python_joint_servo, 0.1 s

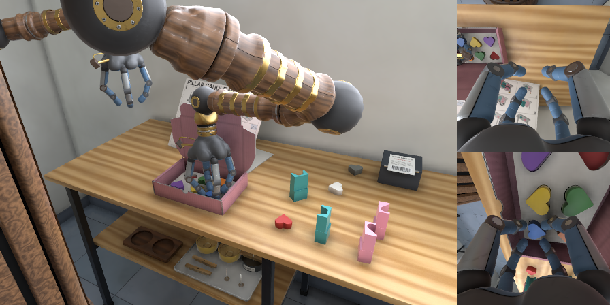R joints 41 63 -111 113 66 -93 122, 465 -111 843, -18 -13 -97, 72 -69 -4, 46, tips 0 -33 179, 33 1 179, 0 33 179, -33 0 179. L joints 61 78 -89 131 82 -98 26, 513 234 1083, -1 0 -100, -72 69 1, 53, tips 0 36 179, 36 0 179, 0 -36 178, -37 0 179. Torso joints 428. Base. Camera -242 -589 1425, 76 44 -47, 48 -87 -4
right.servo_j([0.713, 1.098, -1.935, 1.975, 1.143, -1.624, 2.136])
right.gripper.move(0.046)
right.move_thumb(0.000, -0.033, 0.179)
right.move_index(0.033, 0.001, 0.179)
right.move_middle(0.000, 0.033, 0.179)
right.move_ring(-0.033, 0.000, 0.179)
left.servo_j([1.060, 1.364, -1.558, 2.292, 1.424, -1.719, 0.455])
left.gripper.move(0.053)
left.move_thumb(0.000, 0.036, 0.179)
left.move_index(0.036, 0.000, 0.179)
left.move_middle(0.000, -0.036, 0.178)
left.move_ring(-0.037, 0.000, 0.179)
torso.move(0.428)
base.move(0.000, 0.000, 0.000)

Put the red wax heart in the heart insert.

right.servo_j([0.714, 1.100, -1.932, 1.980, 1.146, -1.628, 2.138])
right.move_middle(0.000, 0.033, 0.178)
right.move_ring(-0.032, 0.000, 0.179)
left.gripper.move(0.054)
left.move_index(0.036, 0.000, 0.178)
left.move_middle(0.000, -0.036, 0.179)
